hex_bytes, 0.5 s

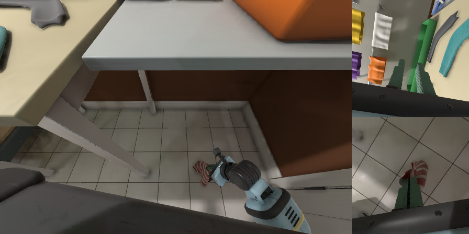R 167 614 101, -26 93 25, 69 0 72, 2. L -432 -78 78, 18 6 98, 0 100 -6, 23. Base. Head 9 57. Camera 878, 0 84 54, 100 0 0

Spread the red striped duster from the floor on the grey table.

76592E41786A9AA6ECFFF800800800800800800CA3800800800800800
